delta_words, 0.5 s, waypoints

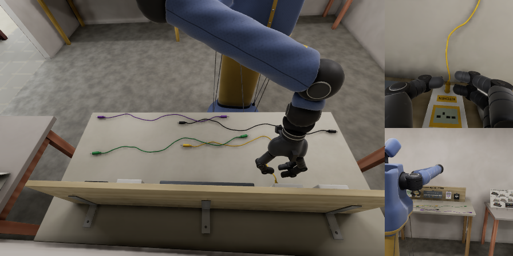R 264 625 221, -1 96 -26, 100 0 -2, 19, tips 0 -21 159, 15 20 160, -15 20 160. Camera 1570, -5 83 56, 100 6 0

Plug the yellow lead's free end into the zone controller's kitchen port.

R left 56 up 14 away 57 tipnear 5 cw 18 tipright 9 close 1t500500500i500500501m500500500
